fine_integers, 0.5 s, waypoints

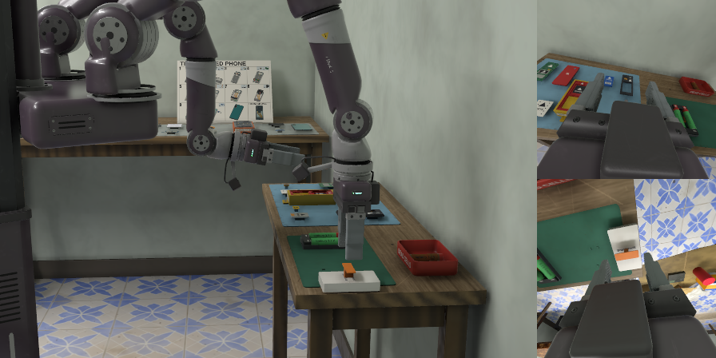R 360 -462 73, 0 0 -100, -46 -89 0, 60. L 526 -50 145, 88 -44 -19, -45 -89 0, 76. Base. Camera -394 -1396 467, 52 83 -22, 85 -53 0
36043,-46171,7283,-30497,7489,-44,6002,52628,-4956,14498,21546,-5076,17854,7602,0,0,0

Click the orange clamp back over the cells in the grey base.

36051,-46195,4200,-30529,7512,-34,6002,52641,-4952,14489,21545,-5070,17855,7602,-2,3,0
